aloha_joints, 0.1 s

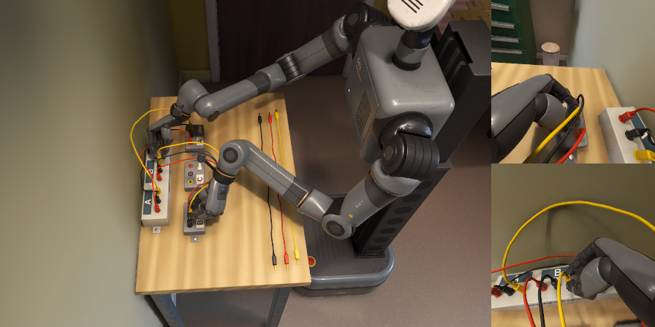R joints 33 19 -32 85 26 -57 79, 692 -28 89, 9 68 -73, 92 -34 -20, 0, tips 13 36 123, 24 55 125, 6 45 64, -14 43 57. L joints 15 7 -34 94 -30 -98 150, 587 161 64, 69 -5 -73, 17 -96 22, 0, tips 13 -37 123, 24 -56 125, 6 -45 64, -14 -43 57. Torso joints 661. Base. Camera 480 724 1187, -4 -54 -84, -100 6 1
[0.269, 0.124, -0.589, 1.643, -0.526, -1.718, 2.613, 0.00, 0.013, -0.037, 0.123, 0.024, -0.056, 0.125, 0.006, -0.045, 0.064, -0.014, -0.043, 0.057, 0.584, 0.338, -0.562, 1.476, 0.457, -0.992, 1.376, 0.00, 0.013, 0.036, 0.123, 0.024, 0.055, 0.125, 0.006, 0.045, 0.064, -0.014, 0.043, 0.057, 0.661, 0.000, 0.000, 0.000]

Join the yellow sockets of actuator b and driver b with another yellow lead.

[0.250, 0.158, -0.589, 1.651, -0.497, -1.646, 2.575, 0.00, 0.020, -0.067, 0.110, 0.022, -0.028, 0.110, 0.006, -0.045, 0.064, -0.013, -0.043, 0.056, 0.612, 0.347, -0.569, 1.414, 0.553, -0.947, 1.270, 0.00, 0.020, 0.063, 0.112, 0.022, 0.028, 0.110, 0.006, 0.045, 0.064, -0.013, 0.042, 0.057, 0.661, 0.000, 0.000, 0.000]
